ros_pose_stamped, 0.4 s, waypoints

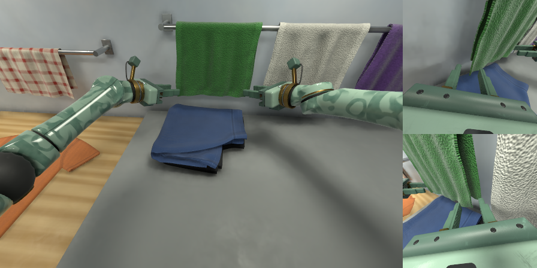R 813 -110 979, 73 64 -26, 66 -75 1, 40. L 814 164 971, 72 -64 -27, -67 -75 -1, 40. Base. Head 5 38. Camera 211 8 1255, 78 7 -62, 9 -100 0
right_pose: {position: {x: 0.8128, y: -0.1096, z: 0.9790}, orientation: {x: -0.741, y: -0.283, z: -0.571, w: 0.212}}
right_gripper: {position: 0.0404}
left_pose: {position: {x: 0.8137, y: 0.1639, z: 0.9708}, orientation: {x: 0.743, y: -0.286, z: 0.566, w: 0.213}}
left_gripper: {position: 0.0399}
base: {forward: 0.0000, left: 0.0000, turn_left: 0.000}
head: {pan: 0.088, tilt: 0.662}

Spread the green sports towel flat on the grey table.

right_pose: {position: {x: 0.8227, y: -0.1007, z: 0.9775}, orientation: {x: -0.744, y: -0.282, z: -0.570, w: 0.208}}
left_pose: {position: {x: 0.8232, y: 0.1582, z: 0.9685}, orientation: {x: 0.745, y: -0.284, z: 0.565, w: 0.213}}
base: {forward: -0.0001, left: 0.0002, turn_left: 0.000}
head: {pan: 0.089, tilt: 0.663}
